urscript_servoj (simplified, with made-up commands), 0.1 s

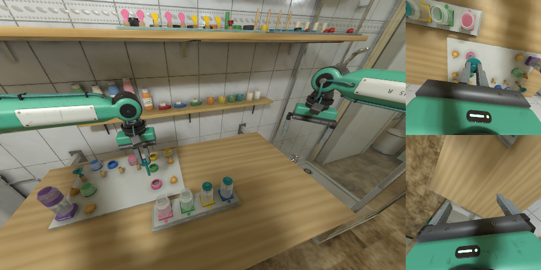R joints 131 54 -122 96 -67 91 -116, 581 -363 1168, 0 0 -100, 47 88 0, 110. L joints 121 49 -112 115 109 -85 79, 508 229 1106, 0 1 -100, -31 95 1, 14. Torso joints 648. Base. Camera 144 2 1459, 83 2 -55, 3 -100 0
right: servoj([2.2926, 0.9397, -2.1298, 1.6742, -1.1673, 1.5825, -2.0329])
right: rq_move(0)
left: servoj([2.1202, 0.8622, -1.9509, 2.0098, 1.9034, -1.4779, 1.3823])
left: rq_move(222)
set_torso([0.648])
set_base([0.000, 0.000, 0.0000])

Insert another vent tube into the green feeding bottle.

right: servoj([2.2923, 0.9405, -2.1299, 1.6751, -1.1677, 1.5814, -2.0330])
left: servoj([2.1264, 0.7682, -1.9111, 2.0334, 1.9482, -1.4581, 1.4934])
left: rq_move(238)
set_base([0.000, 0.000, -0.0001])
